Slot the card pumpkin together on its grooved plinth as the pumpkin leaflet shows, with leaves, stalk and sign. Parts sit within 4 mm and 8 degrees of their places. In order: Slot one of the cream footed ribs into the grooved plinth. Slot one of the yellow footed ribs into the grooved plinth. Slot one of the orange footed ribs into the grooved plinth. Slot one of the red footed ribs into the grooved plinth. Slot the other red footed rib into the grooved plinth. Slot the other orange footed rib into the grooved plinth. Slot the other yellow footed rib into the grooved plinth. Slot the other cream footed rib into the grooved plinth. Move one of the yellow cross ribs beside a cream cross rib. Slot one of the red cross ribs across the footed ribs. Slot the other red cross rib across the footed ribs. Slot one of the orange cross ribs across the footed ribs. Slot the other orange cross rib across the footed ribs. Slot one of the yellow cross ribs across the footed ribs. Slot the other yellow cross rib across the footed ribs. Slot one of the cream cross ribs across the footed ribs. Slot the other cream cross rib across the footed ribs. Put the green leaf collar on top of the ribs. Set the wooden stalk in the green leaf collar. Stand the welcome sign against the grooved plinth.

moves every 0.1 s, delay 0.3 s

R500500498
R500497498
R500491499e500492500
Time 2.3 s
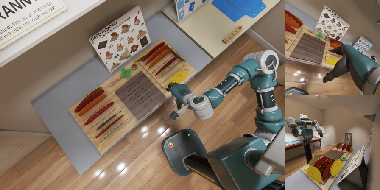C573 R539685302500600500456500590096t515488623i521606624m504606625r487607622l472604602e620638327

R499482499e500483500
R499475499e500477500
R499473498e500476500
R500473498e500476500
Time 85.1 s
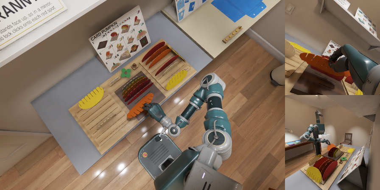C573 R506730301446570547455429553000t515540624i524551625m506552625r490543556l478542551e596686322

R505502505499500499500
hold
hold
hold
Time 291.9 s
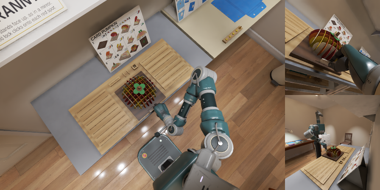C573 R521748303481590540451456576000t515539625i517551625m507544565r490542558l478541553e577675327

hold
R498504501499502499500
R497509503498504499500e507507498
R498510503e509508497
R500507501e510507497
R499503500e509504498
R498502501e509503498
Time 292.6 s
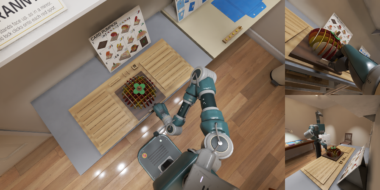C573 R520750303483591539453458577000t515539625i517551625m507544565r490542558l478541553e577676327

R497501502e510502498
R497501501499499501500e511501498
R498501500498498502500e514500498
R499502499498497503500
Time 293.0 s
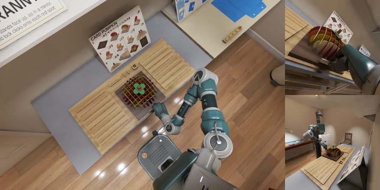C573 R519752304483591539453458578000t515539625i517551625m507544565r490542558l478541553e580679326

R498502499498496503500e516499497
R497501499499497502500
R497500498500497502500e512501497
R496500497501497502500e510504496
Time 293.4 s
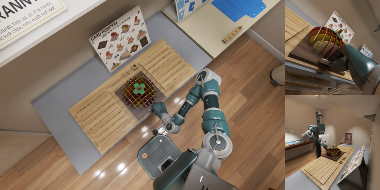C573 R519752305480591536453459578000t515539625i517551625m507544565r490542558l478541553e585679325

R497500499502498503500e510506495
R498500500504499503500
R500501502505499504500e508507495
R500501502506499504500
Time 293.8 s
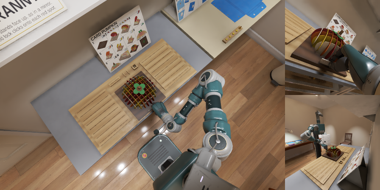C573 R517753305476591535450458576000t515539625i517551625m507544565r490542558l478541553e589680324

R500502502505500504500e508509494
R499503501505500503500
R500505500504500502500e505510494
R499506500503500501500e505509495
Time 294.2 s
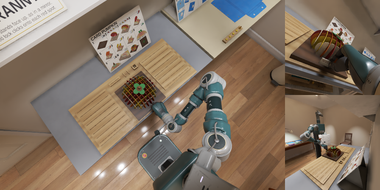C573 R517753306471587540451451572000t515539625i517552626m507544565r490542558l478541553e592683322

hold
hold
R500500500
hold
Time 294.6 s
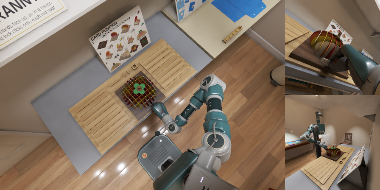C573 R517755306469584544453446570000t515538625i517552626m507544565r490542558l478541553e593687320

hold
Rt501504499i501496499
Rt499500500i499500500
Rt500499500i500501500
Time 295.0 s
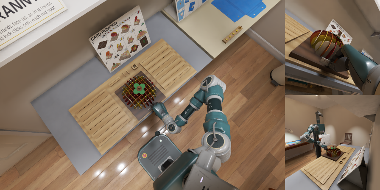C573 R517755306469584544453446570000t515538625i517552626m507544565r490542558l478541553e594688320

Rt500498500
Rt500498500i500502500
Rt500498500i499504500
Rt500495499i498514500m500500503r500500502l500499502
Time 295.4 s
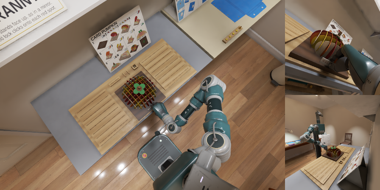C573 R517755307469584544453446570000t515537625i516554626m507544565r490542558l478541553e594688320

Ri498517500m500500506l500499504
Rt500497499i499511499m500500506r500497504
Rt500501500i500501499m499500505r500498504l500500503
R501495497i500496499
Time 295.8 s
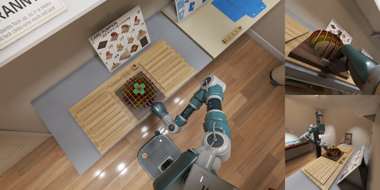C573 R517755307469584544453446570001t515533625i516555627m507544566r490542559l478541553e594688320

R503488493i500496500r500500502l500500502e514499496
R507480491500500499500m500500501r500500502e520496495
R511476491m500500501r500500502e523492495
R515476498i500499500e530486493
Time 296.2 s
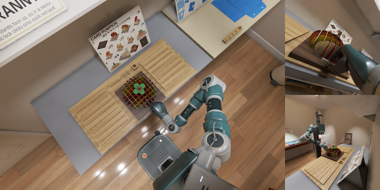C573 R517755306469584544453446570007t515531624i515564625m506544573r490540563l478540557e594687320

R522481509499500500500l501499501e540475491
R529485519498500499500r500500501
R534486526498500499500
R534488527498500499500
